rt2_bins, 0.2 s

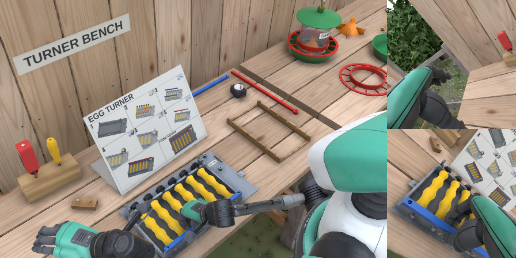R 415 -22 54, 2 -3 -100, 96 -29 3, 12, tips 15 31 124, 23 58 126, 6 58 125, -10 43 56, -22 42 51. L 536 303 321, 42 8 -90, -89 -15 -43, 96, tips 15 12 123, 21 -106 124, 4 -106 125, -13 -107 122, -28 -104 102. Base. Camera 81 558 1123, 36 -62 -70, -86 -51 1

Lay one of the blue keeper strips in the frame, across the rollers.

0 128 128 128 128 128 128 214 128 126 128 128 129 128 128 130 128 128 128 128 128 128 128 128 128 128 128 128 128 0 128 128 128 128 128 128 128 128 128 128 128 128 128 128 128 128 128 128
